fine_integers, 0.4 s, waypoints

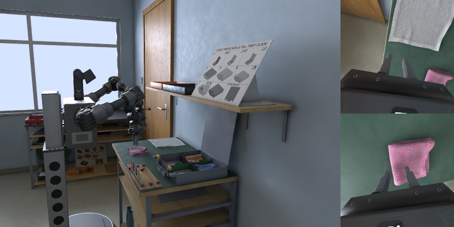R 437 45 837, 2 -21 -98, 4 -98 21, 40. L 567 237 912, 24 -5 -97, -6 -100 3, 30. Base. Camera -53 -1699 1381, 40 90 -17, 91 -40 1
43662,4479,83710,29247,588,221,4036,56704,23747,91197,30766,-867,3735,2953,0,0,0

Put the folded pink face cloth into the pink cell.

43600,4121,80733,29091,-1120,56,4036,56711,23759,91193,30765,-864,3734,2953,-4,1,0
